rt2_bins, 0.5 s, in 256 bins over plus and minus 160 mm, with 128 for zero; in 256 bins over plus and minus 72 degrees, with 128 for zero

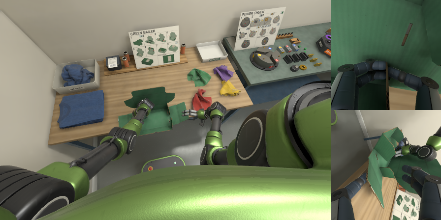R 415 -234 892, 27 88 -38, 11 37 92, 71, tips 0 -45 144, 12 43 145, -12 43 145. L 509 96 797, 9 3 -99, -13 99 2, 0, tips 0 9 123, 12 -6 124, -12 -4 126. Base. Camera 85 -13 1787, 41 -9 -91, -21 -98 0

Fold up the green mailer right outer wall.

0 127 170 171 151 121 127 114 128 128 128 128 128 128 128 128 128 128 128 128 128 128 128 255 128 128 128 128 128 128 128 128 128 128 128 128
